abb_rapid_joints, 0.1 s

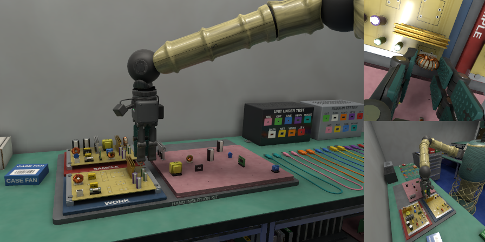R joints 118 27 54 88 117 70 -27, 832 -109 87, 0 0 -100, 97 -25 0, 31. Torso joints 569. Camera 144 251 359, 80 -56 -23, -57 -82 3
MoveAbsJ [117.5,26.7,53.6,88.0,116.6,69.8,-27.1], vmax, fine, tool0;
g_MoveTo 31.0;
Set_torso [569.3];

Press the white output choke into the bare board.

MoveAbsJ [116.9,26.5,53.5,88.1,116.4,69.1,-26.8], vmax, fine, tool0;
g_MoveTo 18.9;
